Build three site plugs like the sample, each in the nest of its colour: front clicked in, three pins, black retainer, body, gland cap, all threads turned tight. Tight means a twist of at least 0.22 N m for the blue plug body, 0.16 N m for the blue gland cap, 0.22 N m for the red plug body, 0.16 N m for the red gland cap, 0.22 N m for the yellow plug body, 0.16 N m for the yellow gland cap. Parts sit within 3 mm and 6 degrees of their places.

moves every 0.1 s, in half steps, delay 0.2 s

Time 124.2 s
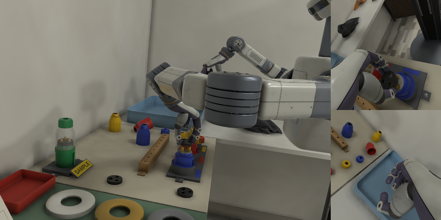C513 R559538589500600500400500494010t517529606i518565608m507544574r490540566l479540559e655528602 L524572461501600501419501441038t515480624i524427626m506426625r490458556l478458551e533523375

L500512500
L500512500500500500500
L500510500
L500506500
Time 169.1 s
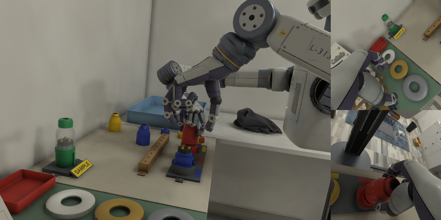C513 R530573491501600499584499446055t515511624i523581626m506581626r490540566l478539559e560530563 L517539388500600500589500455059t515490624i524416625m506416625r490460566l478461559e596521326

Rt501533493i499485498m500485496r500500497l501500498
Rt504550482i498474494m499476491
Rt504550481m499475491r500500497l501500497
R500500500500516500500t503546484r500500497
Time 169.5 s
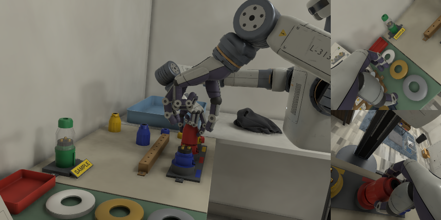C513 R530573491501600500590499456050t516514624i524579626m506580626r490540564l479540558e558529559 L517538388500600500589500455059t515490624i524416625m506416625r490460566l478461559e596522326

R500500500500540500500t502539488i498480496m500480494l501500498
R500500500500570502500t501531492i498484497m500484496r500500497l500500498
R500500500500596502500t501523495i498489498m500488497l500500498e549502574
R500500500498610500500t501516497i498492499m500491498r500501497l500500498
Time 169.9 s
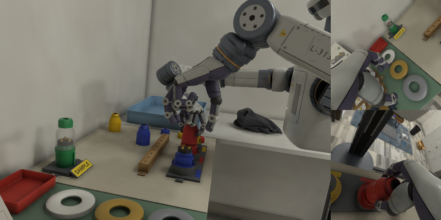C513 R530573491500600500580500440049t515515625i525579625m506579625r490540561l479540556e559529562 L517538388500600500589501455059t515490624i524416625m506416625r490460566l478461559e596522326

R500500500498616500500t501513499i499494500m500493499r500501497l500501498e563484579
R500500500498610500500t500509499i499495500m500494499l500501498
R500500500498604500500t500508499m500495499r500501499
R500500500498596500500t501514498i499493499m500492498r500502499l500501499
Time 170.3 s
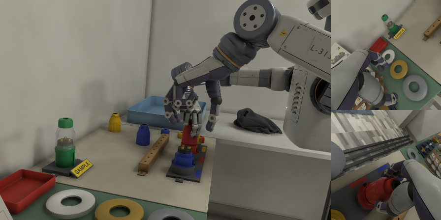C513 R530573491500600500517500401051t515513624i524579626m506580625r490540558l479540553e570529577 L518538388500600500589500455059t515490624i524416625m506416625r490460566l478461559e596521326

R500500498498588500500t502522497i499490499m500488498e524466522
R500500498498586500500t503532493i498484497m499483496e514490512 Le498504500
R502500498500586500500t504536491i498483497m499482495e500520498
R500500500500590500500t504533492i498484497m499483495r499501499
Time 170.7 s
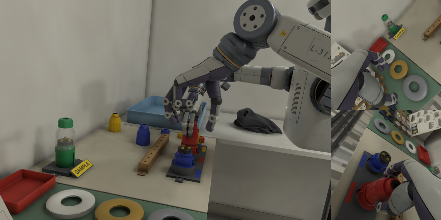C513 R530574491500600500453500412051t514513624i524579626m507579625r490542557l478541552e578523585 L518539388500600500589501455059t515490624i524416625m506416625r490460566l478461559e596521326

R500500500500596500500t504530494i498486498m500484496l500500499
R500500498500606500500t504526495i498488498m500486497
R500500498500614498500t503521497i499490499m500489498
R500500498500618498500t503516498i499493499m500491498
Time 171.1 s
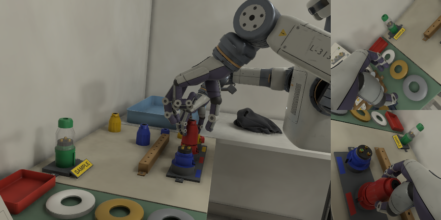C513 R530574491499600500409499458050t514514624i524579626m506579626r490543556l478542551e576526583 L517538388500600500589500455059t515490624i524416625m506416625r490460566l478461559e596522326

R500502498500616500500t503512498i499494499m500493498e425486401
R500500498502598500500t503511499i499495499e437448409
R500500498502578498500t502509499m500494499e455432426 Le498504500
R500500498502548498500t501504500i500498500m500498500e474444454
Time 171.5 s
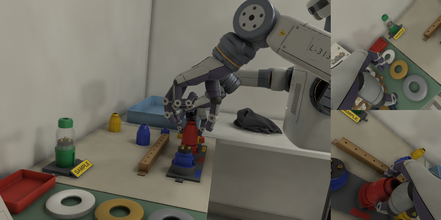C513 R530574491499600499404499527051t514513624i524579626m506580626r490543556l478541551e563528568 L517538388500600500589500455059t515490624i524416625m506416625r490460566l478461559e596521326

Rt500499500i500501500m500501500e488460474
R502500500502484498500t501497500i500503500m500503500e506464506 Le502498500
R502500500502452498500t501495500i500505500m500504500
R502500502502420498500t501495500i500505500m500505500r500499502l500499501
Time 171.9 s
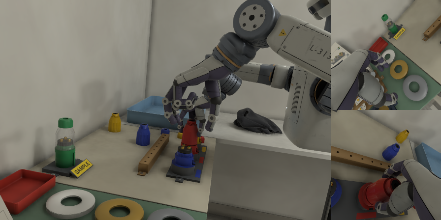C513 R530573490498600500419499558054t513512624i524580625m506582626r490543556l478541551e557517558 L517538388500600500589500455059t515490624i524416625m506416625r490460566l478461559e596521326

R500498502500398500500t500497500i500503500m500502500r500498506l501498505
R500500502500386500500t501500500i500501500r500499504l501499504
R500500502500384500500r500497504l501499503
R500500502500392500500r500498504l500500502e563498567
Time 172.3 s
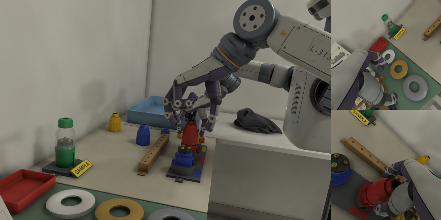C513 R530574490500600500401500515063t514508624i524585625m506586626r490542558l478540552e564513569 L517538388500600501589501455059t515490624i524416625m506416625r490460566l478461559e596522326

R500500502500404500500
R498500502498412500500l500500502
R498500502498418500500r500500502
R496498500498422500500r500501502l501500502
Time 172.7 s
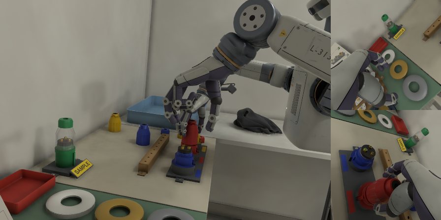C513 R531574491500600501423501436062t515508624i524585625m506585626r490539564l478540556e576513583 L518538388500600500589501455059t515490624i524416625m506416625r490460566l478461559e596522326

R496498500500422500500
R498500498500416500500e480566488
R500502500500410500500l500500501e472592476
R502504502500398500500
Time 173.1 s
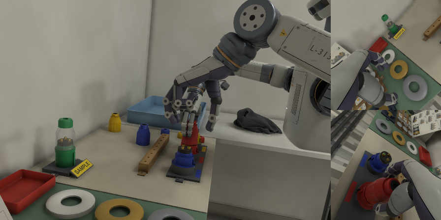C513 R530573491500600501468501405062t515508624i524585625m506585626r490540566l479540558e577515584 L518538388500600500589500455059t515490624i524416625m506416625r490460566l478461559e596522326

R500502502500390500500
R500500498500384500500
R500500496502384502500t500503500i500498500m500497500e435504413
R500500498502396502500t500506500i500495500m500495500
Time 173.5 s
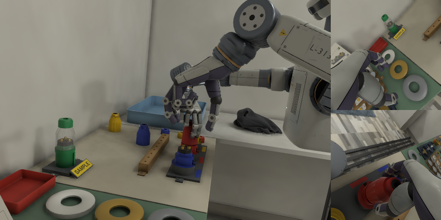C513 R530574491500600500539500408062t515508624i524585625m506585626r490540566l478539559e570529576 L518538388500600500589500455059t515490624i524416625m506416625r490460566l478461559e596521326

R500500500502416500500m500495500
R500502502502448500500t499500500i500495500m500495500
Rt499504500i500499500m500498499
Rt501526496i499489499m500489497r500500498l501500499
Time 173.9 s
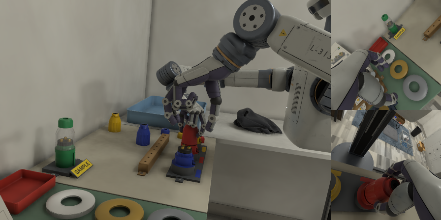C513 R530574491500600499587499451054t516511624i524581625m506581626r490540566l478539559e559530561 L517538388500600500589500455059t515490624i524416625m506416625r490460566l478461559e596521326

Rt504545487i498479496m500481494r500500497l501500497
Rt506553480i498474494m500476492
R500500500500508500500t505548483i498476495m500477493r500500497
R500500500500530500500t505545485r500500497l501500498e512492524
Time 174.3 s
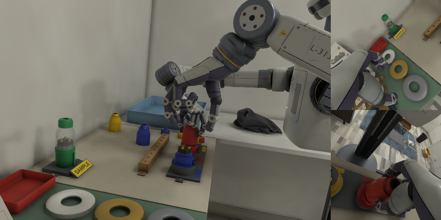C513 R530574491500600500590500456050t515514624i524580625m506579625r490540564l479540557e558530559 L517538388500600500589500455059t515490624i524416625m506416625r490460566l478461559e596521326

R502500500500558500500t504537489i498480496m499481495l501500498
R502500502500586500500t503529493i498485497m499485496r500500497l500500498
R500500502500606500500t503521496i499489498m500490498l500500498
R500500502498616500500t502515498i499492499m500493499r500501497l500500498e565492585
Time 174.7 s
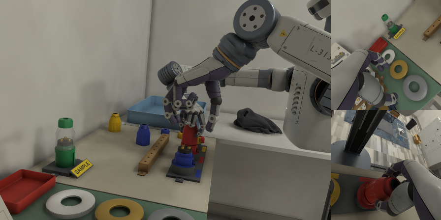C513 R530574491500600501574501433049t515514625i524579625m506578625r490540561l479540555e560529563 L517539388500600501589500455059t515490624i524416625m506416625r490460566l478461559e596521326

R500500500498614502500t502511499i499494500m501495500r500501497l500501498
R500500500498606502500t502508500i499495500m500496500
R500500500498598500500t502509499r500501499
R502500502498592500500t503516498i499492499m500493498r500502500l500501500
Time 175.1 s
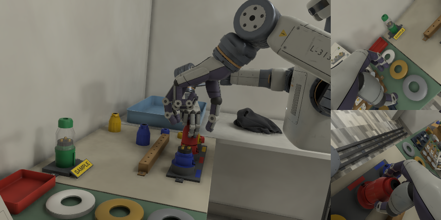C513 R530574491499600501506501400051t515513624i524580625m506579625r490541558l479540552e572528579 L518538388500600500589501455059t515490624i524416625m506416625r490460566l478461559e596522326

R502500500498588500500t503525495i499488498m500488497
R502500500500588500500t504536491i498482497m500483495e508512506 Le500498500
R502500498500590500500r499501499
R502500498500594500500t505533492l500500499
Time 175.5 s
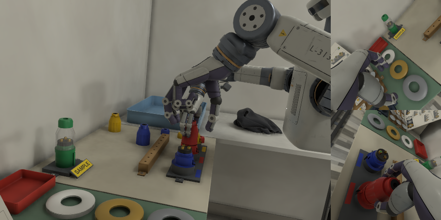C513 R530574491500600500445500417050t515514624i524579625m506579625r490542557l478541552e578523585 L517538388500600500589500455059t515490624i524416625m506416625r490460566l478461559e596522326

R502500498500600502500t505530493i499484497m500485496
R500500498500608500500t504526495i499487498m500488497
R500500498500614500500t504521497i499489499m500490498r500500499
R500500496502618500500t503517498i499491499m500492499e421500401
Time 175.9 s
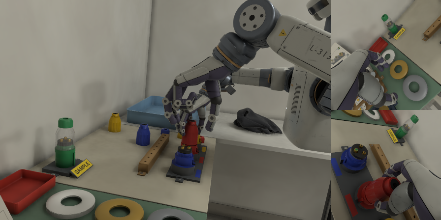C513 R530574491500600500405500469050t515514624i524579625m506579625r490543557l478541551e575527582 L517538388500600500589500455059t515490624i524416625m506416625r490460566l478461559e596522326

R500500496502606500500t503514498i499493499m500493499e431464405
R500500496502588500500t503513498m500494499e447438418 Le502500500
R500500498502560500500t502507500i500496500m500497500e467440440
R500500498502530500500t501500500i500499500m500499500e484458468
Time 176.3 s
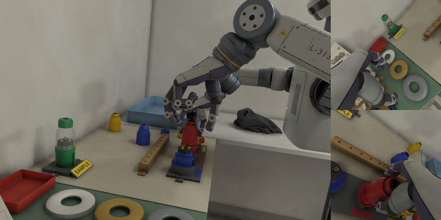C513 R530574491500600499410500543051t515513624i524580625m506579625r490543556l478541551e561526565 L517538388500600500589500455059t515490624i524416625m506416625r490460566l478461559e596522326

R498500498502496498500t501498500i500502500m500502500e500458496
R498500498502464498500t501496500i500504500m500504500e514466522
R500498498502432500500t501494500i500506500m500506500r500499502l500500501
R502500500500406500500t500496500i500504500r501497503l501497503
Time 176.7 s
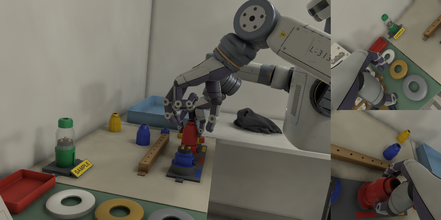C513 R530574491500600500416500555055t515511624i524581625m506581626r490543556l478541551e557516558 L517538388500600500589500455059t515490624i524416625m506416625r490460566l478461559e596522326

R502500502500390500500t500499500i500501500m500502500r500498506l501498505
R500498504500384500500r500499504l501499503
R500498502500390502500r500500503l500500502
R500498500500400500500t499501500r500500502l500500502
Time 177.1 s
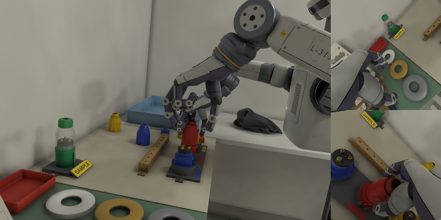C513 R530574491500600501400500492063t516507624i524585625m506586626r490540560l478539555e566513572 L518538388500600500589501455059t515490624i524416625m506416625r490460566l478461559e596521326

R500500500500408500500r500500502
R496498502498414500500r500500502
R496500502498418500500r500500502l501500502
R496498500498422500500r500500502
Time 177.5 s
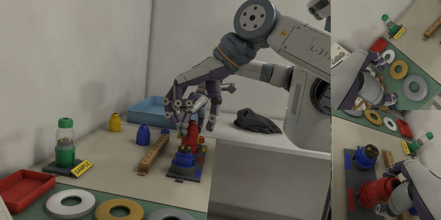C513 R531574491500600502428501430062t515508624i524585626m506585626r490540563l478539557e577514583 L518538388500600501589501455059t515490624i524416625m506416625r490460566l478461559e596521326

R498500498498420500500r500500502e488546494
R498500498500414502500l500500501e476580480
R500502502500408500500l500500501e466580466 Le498502500
R500502502500396500500
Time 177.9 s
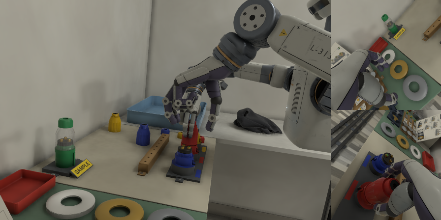C513 R530574491500600500477500403062t515508624i524585626m506585626r490540565l479539559e577517584 L518538388500600500589501455059t515490624i524416625m506416625r490460566l478461559e596521326

R500500500500388500500
R500500496502384500500
R500500498502388500500t500505500i500495500m500495500e439496415
R500500498502406500500
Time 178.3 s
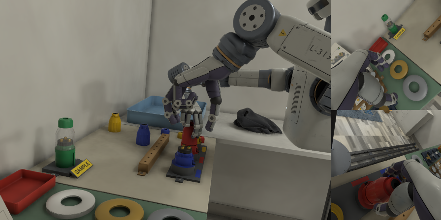C513 R530574491500600500548500412062t515508624i524585626m506585626r490540566l479539559e568530575 L517538388500600500589500455059t515490624i524416625m506416625r490460566l478461559e596522326

R500500500502432500500m501495500
R500500500502464500500
Rt502523496i499489498m500489497r500500498l500500499
R500500502500498502500t503543488i498478496m499480494r500500497l501500497
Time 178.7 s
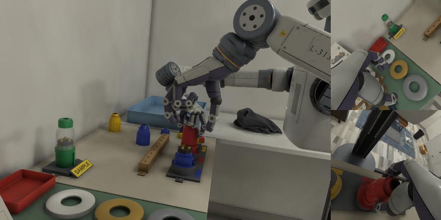C513 R530574491500600500589500454054t515511625i524581626m506580626r490540566l479539559e559529560 L517538388500600500589500455059t515490624i524416625m506416625r490460566l478461559e596522326

Rt505552480i498472494m499474491
Rt505549482i498474494m500476492r500500497l501501497
Rt504545485i498475495r500500497l501501497
R500500500500518500500t503537489i497480496m500481494
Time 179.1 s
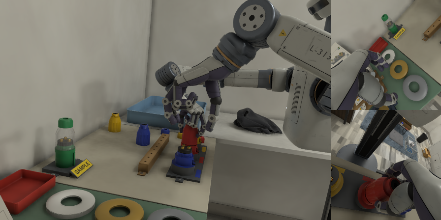C513 R530574491500600500590500456049t515515624i524579625m506579625r490540563l479539557e558529559 L517538388500600500589500455059t515490624i524416625m506416625r490460566l478461559e596522326

R500500500500544500500t502529493i497484497m500485496r500500497l500500498e516498530
R500500502500574500500t502521496i498489499m499489498l500500498
R500500502500598500500t501513498i499492499m500493499r500501497l500500498
R500500502500612500500t501510499i499494500m500495499r500501497l500501498e559496581
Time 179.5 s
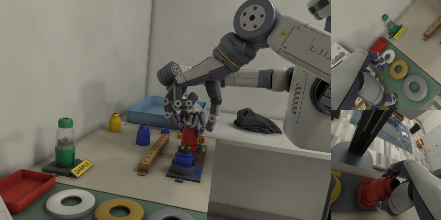C513 R530574491500600501579501439050t514514624i524579625m506579625r490540560l479540554e559529562 L518538388500600500589501455059t515490624i524416625m506416625r490460566l478461559e596522326

R500500502498616500500t501507499i499495499m500495499
R500500502498610502500r499501499e557476565
R500500500498604502500t502514499i499492499m500492499
R500500500500594502500t503523497i498488499m500488498r499501501l500500501
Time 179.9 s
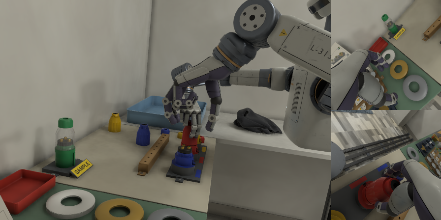C513 R530574491500600501515501401051t514513624i524580625m506579625r490541557l479541552e570529577 L518538388500600500589501455059t515490624i524416625m506416625r490460566l478461559e596521326

R502500500500590500500t504534492i498482497m500483495
R502500500498588500500t504535491i498482497m500483495r500501500l500501500e514500510
R502500500498588500500t504532492i498483497m500484495r500501499l500501499e502526500
R502500498500590500500t504528494i498485498m500486496
